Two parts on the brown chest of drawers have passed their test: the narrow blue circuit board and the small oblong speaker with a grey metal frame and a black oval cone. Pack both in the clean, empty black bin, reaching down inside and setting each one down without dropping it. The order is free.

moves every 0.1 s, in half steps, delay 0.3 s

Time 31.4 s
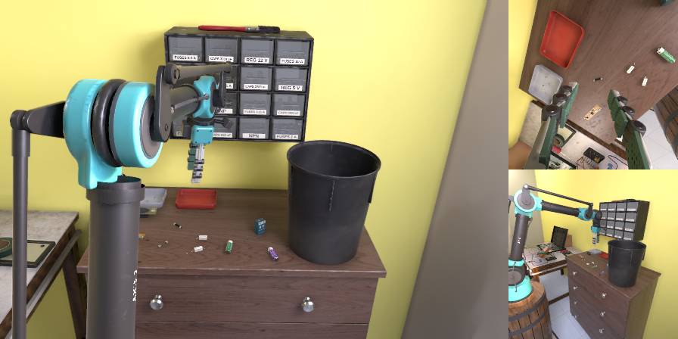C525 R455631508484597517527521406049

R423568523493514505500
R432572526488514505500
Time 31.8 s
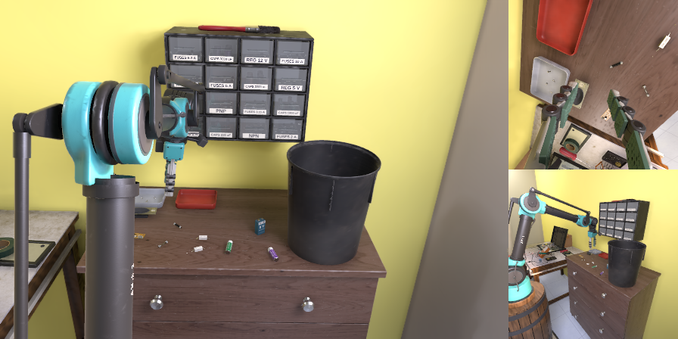C525 R436645513483597517515519403049

R488530519490504502500
hold
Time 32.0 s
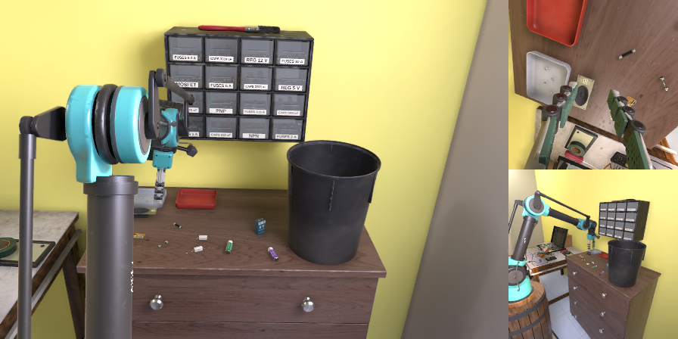C525 R429653516482597513510515402049

hold
hold
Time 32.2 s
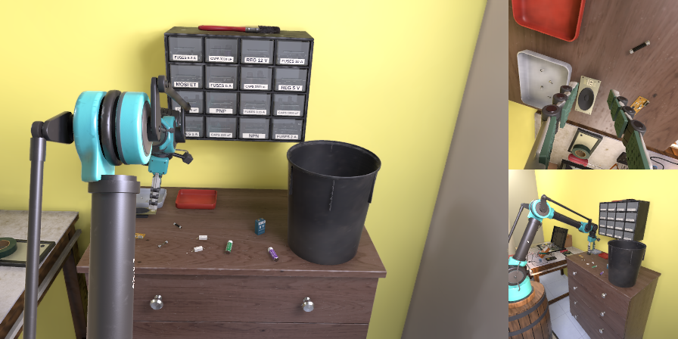C525 R427659520481598508507510401049

hold
hold
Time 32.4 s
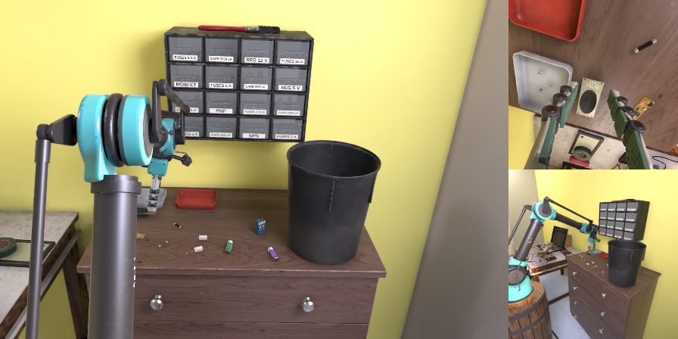C525 R427659520481598508507509401049

hold
hold
R503496499
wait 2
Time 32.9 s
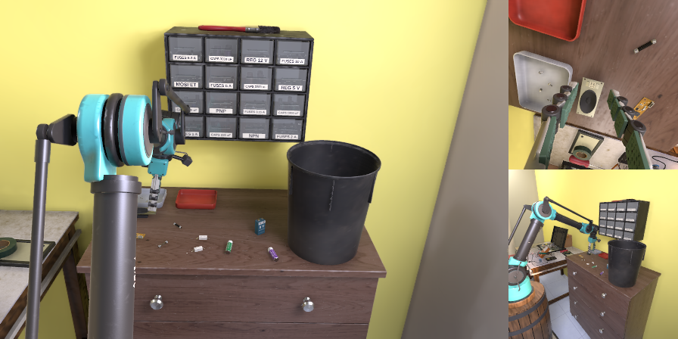C525 R427659520481598508507509401049

hold
R494512499
